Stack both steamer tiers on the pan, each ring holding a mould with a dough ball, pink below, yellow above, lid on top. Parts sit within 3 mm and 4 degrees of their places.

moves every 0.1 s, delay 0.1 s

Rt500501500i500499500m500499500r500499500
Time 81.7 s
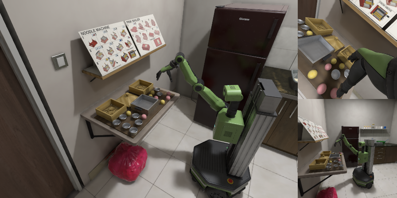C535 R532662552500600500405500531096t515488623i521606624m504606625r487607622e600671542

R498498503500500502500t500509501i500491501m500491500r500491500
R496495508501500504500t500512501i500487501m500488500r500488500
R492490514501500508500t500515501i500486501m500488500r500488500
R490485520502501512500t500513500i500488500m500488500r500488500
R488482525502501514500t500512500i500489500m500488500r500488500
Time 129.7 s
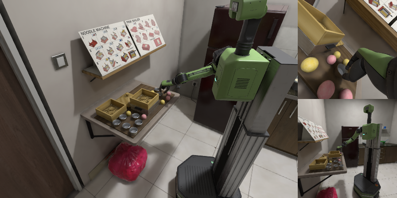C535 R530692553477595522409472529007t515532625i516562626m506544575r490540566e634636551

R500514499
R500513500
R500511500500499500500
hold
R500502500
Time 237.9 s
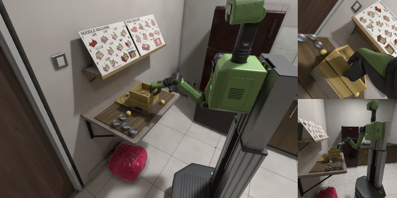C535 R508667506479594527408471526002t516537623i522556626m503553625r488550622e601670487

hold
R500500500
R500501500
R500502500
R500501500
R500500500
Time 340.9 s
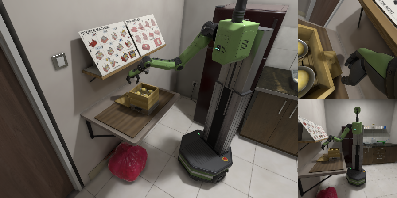C535 R466668548496598522400497494036t515521624i524572625m506573625r490540566e559635568

R477518481494501500500
R482519485495501499500
R489519490497500498500
R495517495498500499500
R498511498499500499500
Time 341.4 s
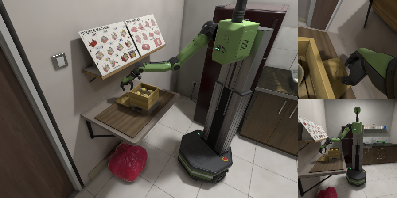C535 R456678539499599512400499496036t515521624i524572625m506573625r490540566e551630557

R500505499
hold
hold
R500499500
hold
hold
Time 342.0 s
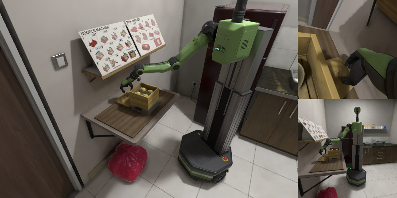C535 R455681539499599511400500496036t515521624i524572625m506573625r490540566e550629556

R500505500
R500511500499500500500
R500514500
R500513500
R500511500
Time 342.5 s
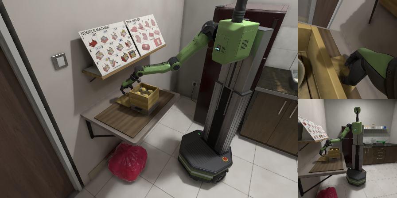C535 R455686539499599511400500496036t515521624i524572625m506573625r490540566e550629556

R500508500
R500505500500500500500
hold
hold
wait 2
Rt500504500i500495500m500495500
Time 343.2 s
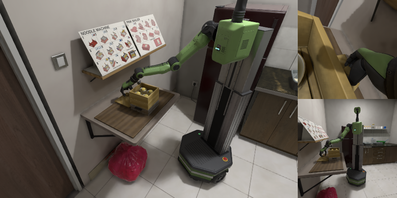C535 R455689539500599510400500495036t515521624i524572625m506573625r490540566e550629555

hold
Rt500504500i500495500m500495500
Rt500504500i500495500m500495500
Ri500495500m500495500
Rt500503500i500495500m500495500
